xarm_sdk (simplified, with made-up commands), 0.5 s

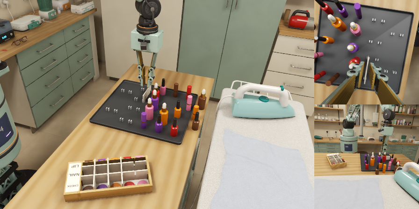R 614 422 112, 1 -2 -100, -100 -1 -1, 18. Camera 956 -569 729, -22 78 -58, 95 30 4
arm.set_servo_cartesian([614.3, 421.8, 111.5, -179.7, -1.2, -89.5])
arm.set_gripper_position(87)

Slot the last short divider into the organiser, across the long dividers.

arm.set_servo_cartesian([610.7, 442.4, 91.6, -180.0, -0.2, -90.0])
